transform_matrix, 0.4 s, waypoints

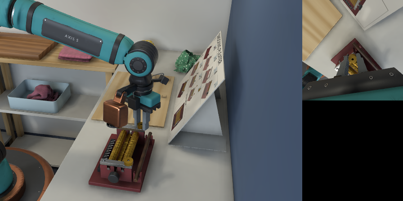R 683 98 91, 1 0 -100, 94 -33 0, 23. Camera 984 -684 688, -28 81 -52, 94 34 2
matrix: 0.335 0.942 0.005 0.683 0.942 -0.335 0.002 0.098 0.004 0.004 -1.000 0.091; gripper: 0.023

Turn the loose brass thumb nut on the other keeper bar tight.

matrix: 0.938 0.347 -0.003 0.684 0.347 -0.938 0.003 0.097 -0.002 -0.004 -1.000 0.090; gripper: 0.000
